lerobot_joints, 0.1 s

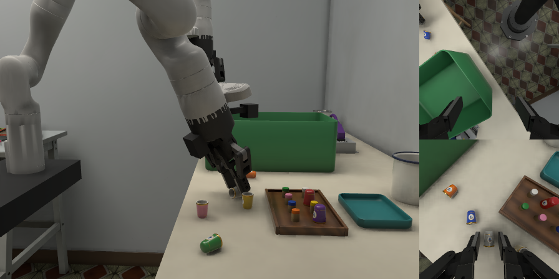R joints 13 47 -18 85 17 25 0, 663 -37 36, 35 25 -90, 59 -81 0, 32. L joints 3 31 -3 80 -3 68 119, 572 264 167, 2 -8 -100, -83 55 -6, 85. Camera 654 -690 232, -6 98 -19, 100 6 0
{"right_j1.pos": 13.3, "right_j2.pos": 47.3, "right_j3.pos": -17.6, "right_j4.pos": 84.6, "right_j5.pos": 16.9, "right_j6.pos": 25.0, "right_j7.pos": -0.1, "right_grip.pos": 37, "left_j1.pos": 2.6, "left_j2.pos": 30.9, "left_j3.pos": -3.4, "left_j4.pos": 80.1, "left_j5.pos": -2.7, "left_j6.pos": 67.8, "left_j7.pos": 119.0, "left_grip.pos": 100}

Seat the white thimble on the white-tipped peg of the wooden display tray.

{"right_j1.pos": 13.1, "right_j2.pos": 47.9, "right_j3.pos": -17.7, "right_j4.pos": 85.1, "right_j5.pos": 16.8, "right_j6.pos": 23.6, "right_j7.pos": 0.0, "right_grip.pos": 18, "left_j1.pos": 2.5, "left_j2.pos": 30.9, "left_j3.pos": -3.4, "left_j4.pos": 80.1, "left_j5.pos": -2.8, "left_j6.pos": 67.8, "left_j7.pos": 119.0, "left_grip.pos": 100}
